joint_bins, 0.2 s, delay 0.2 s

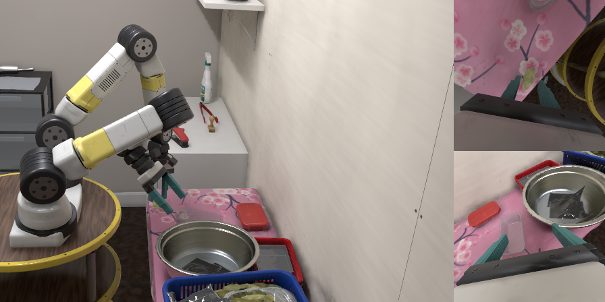R joints -9 62 54 131 78 -94 156, 471 77 140, 64 -30 -70, -42 -91 0, 110. L joints 5 36 -22 132 24 11 68, 426 302 43, 0 0 -100, -91 -41 0, 44. Camera 306 -1614 1063, 18 90 -39, 98 -16 7

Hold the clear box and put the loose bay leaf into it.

128 128 128 128 128 128 128 255 134 133 134 126 128 123 124 103
